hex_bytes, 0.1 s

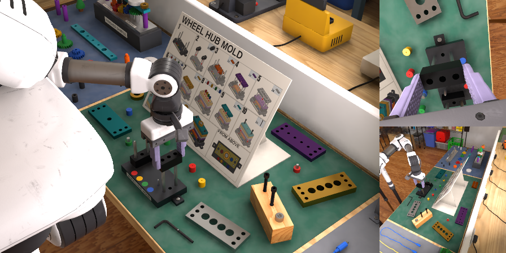R -49 856 922, 1 100 1, -80 1 -60, 58. Base. Camera 1861, 0 64 77, 100 0 0

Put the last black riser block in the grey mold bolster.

7FE7FF819800800800909800800800
